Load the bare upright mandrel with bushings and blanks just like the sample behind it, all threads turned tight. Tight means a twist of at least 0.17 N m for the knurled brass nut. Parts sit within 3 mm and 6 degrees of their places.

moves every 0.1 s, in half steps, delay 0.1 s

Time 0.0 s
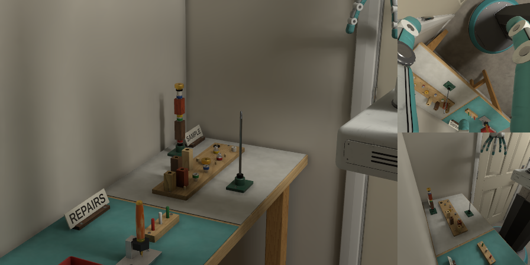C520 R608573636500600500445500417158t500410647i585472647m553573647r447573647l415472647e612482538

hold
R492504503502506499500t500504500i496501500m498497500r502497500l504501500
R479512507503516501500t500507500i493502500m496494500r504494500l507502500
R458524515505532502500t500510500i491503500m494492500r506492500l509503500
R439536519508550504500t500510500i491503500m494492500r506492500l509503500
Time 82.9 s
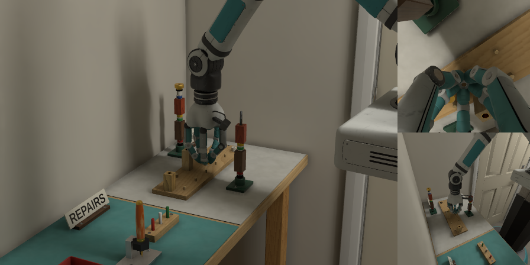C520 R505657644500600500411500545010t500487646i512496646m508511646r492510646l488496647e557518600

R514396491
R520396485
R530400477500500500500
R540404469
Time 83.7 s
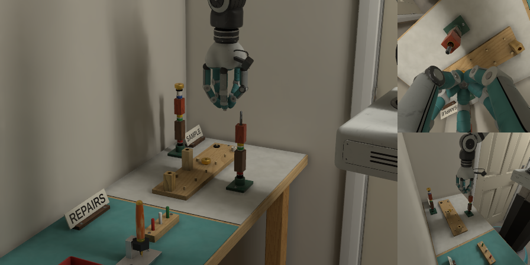C520 R520616632499600501411499545010t500487646i512496646m508510646r492511646l488497647e583490578

R532496476
R514500491t500512494i485505491m488489491r510487491l518503489
Rt500509495i489505493m489492493r508489492l516502491
Rl516501491
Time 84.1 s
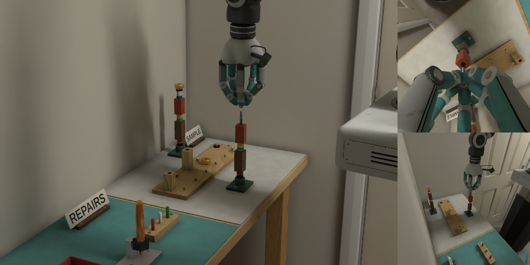C520 R526615628500600500411500545010t500487646i512495646m509510646r493511646l487497647e585488576

Rt500510494
R502500499m489491492l515503491
R502506499
R503508501i486503492m490489492l515505491
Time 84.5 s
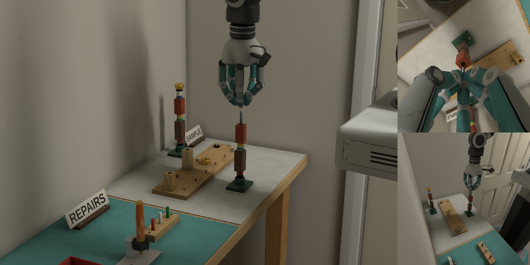C520 R525615628500600500411500545010t500487647i513497646m507512646r492511646l488495647e585488576

R503508501
R504508501m491488491r511489491l515506490
R504506499t500511494i485502491l516506490
R502506499500498500500m490487491
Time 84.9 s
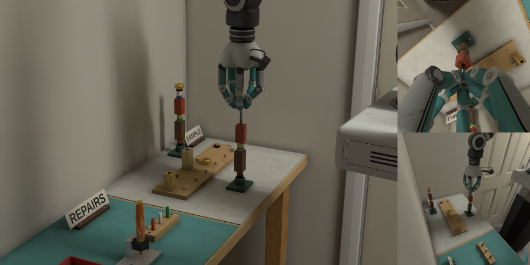C520 R526617628500600500411500545010t500487646i513497646m507512646r491511646l488496647e584489577

R502506499i484502491
R502504499500500500500m489487490r511488490l517506489
Rt500512493i484503490r512487490
R502500499
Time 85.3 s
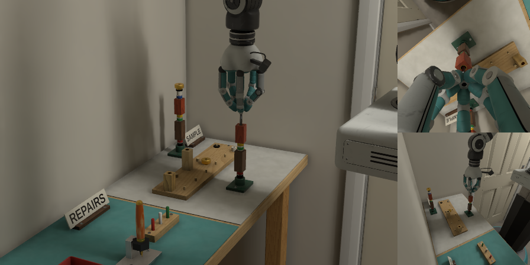C520 R526619628500600500410500544010t500487647i513496646m508511646r492511646l488496647e583489578

Ri483504489m488486489l518505488
Rt500513493r512486489
R502508499t500513492m487486488l519505487
R502530499i482504489r512486488l519506487
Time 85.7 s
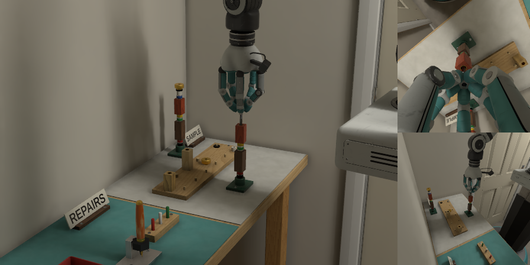C520 R526619628500600500410500544010t500487646i512496646m508511646r492511646l488496646e583489578

R502542499t500514492m487485488r513485488l520506487
R502538499
R502526499t500508495i490503494m492492494r507492494l511503493
Rt500501500i499500500m499499500r501499500l501500500
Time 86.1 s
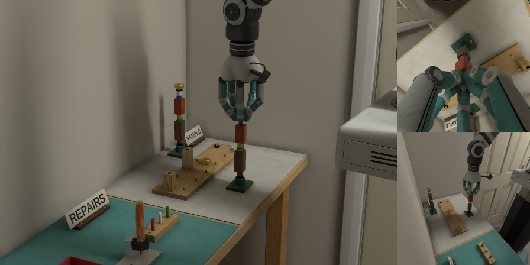C520 R526627628500600500410500544010t500487647i512496646m508511646r492511646l488496646e579492581

Rt500499500i501500500m500501500r500501500l499500500
R502502499m500501500r500501500
Rt500500499i500500499m500501500r500501500l499500500
Rt500500499i501500499m501501500r499501500l499500500
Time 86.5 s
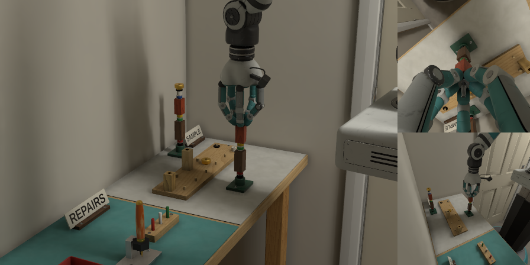C520 R526628628500600500410500544013t500485647i514495647m509512646r491512646l487496647e579492582

Rt500496499i504499499m503505500r497504500l496499500
Ri504499500r497505500l495499500
Ri503499500m503506500r497505500l494499500
Rt500499500i500500501m501501500r497505500
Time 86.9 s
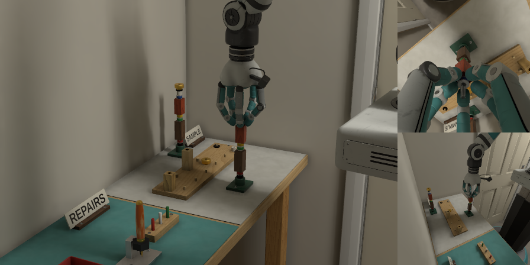C520 R525628628500600500410500544022t500481646i518494646m512516646r489515646l484495645e579492582

Ri499500500r500501500l495499501
Rr501499500
Ri501500500r501498501l500500501
hold
Rl502500500
